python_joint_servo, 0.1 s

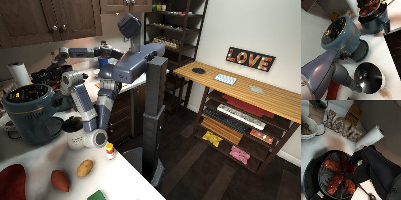R joints -10 97 -93 34 80 -59 29, 685 104 234, 0 2 -100, 94 33 1, 22, tips 15 28 124, 24 64 126, 5 66 125, -10 43 56, -22 41 51. L joints 100 61 -32 130 89 -116 11, 271 373 281, 0 0 -100, -100 0 0, 96, tips 15 12 123, 21 -106 124, 4 -106 125, -13 -107 122, -28 -104 102. Torso joints 679. Base. Camera -386 853 818, 28 -78 -56, -93 -37 5
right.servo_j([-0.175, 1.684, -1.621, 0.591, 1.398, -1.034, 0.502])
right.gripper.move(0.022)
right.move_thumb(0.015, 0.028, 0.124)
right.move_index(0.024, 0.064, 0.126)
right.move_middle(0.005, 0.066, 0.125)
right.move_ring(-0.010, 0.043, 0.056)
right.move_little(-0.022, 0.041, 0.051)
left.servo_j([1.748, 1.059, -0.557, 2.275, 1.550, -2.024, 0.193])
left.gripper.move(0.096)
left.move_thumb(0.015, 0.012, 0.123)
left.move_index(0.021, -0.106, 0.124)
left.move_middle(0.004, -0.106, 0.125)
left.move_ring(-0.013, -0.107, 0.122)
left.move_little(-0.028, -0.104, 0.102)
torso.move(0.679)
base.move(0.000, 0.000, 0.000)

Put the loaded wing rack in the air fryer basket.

right.servo_j([-0.169, 1.669, -1.622, 0.604, 1.384, -1.021, 0.513])
right.gripper.move(0.008)
right.move_thumb(0.019, 0.063, 0.109)
right.move_index(0.021, 0.043, 0.117)
right.move_middle(0.005, 0.049, 0.117)
left.servo_j([1.749, 1.058, -0.556, 2.276, 1.550, -2.025, 0.192])
